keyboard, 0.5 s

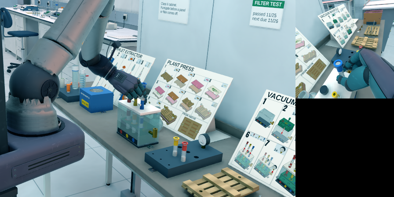R 2 360 1220, 53 71 46, 67 -3 -74, 4, tips 20 33 124, 17 58 126, 6 45 62, -10 43 56, -22 42 51. Base. Camera 1340, 2 29 96, 100 -7 0

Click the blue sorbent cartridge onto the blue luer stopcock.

> z13 thumb -4 -8 0 index -3 11 -2 middle 0 -1 6 ring 0 -2 7 little 0 -2 5
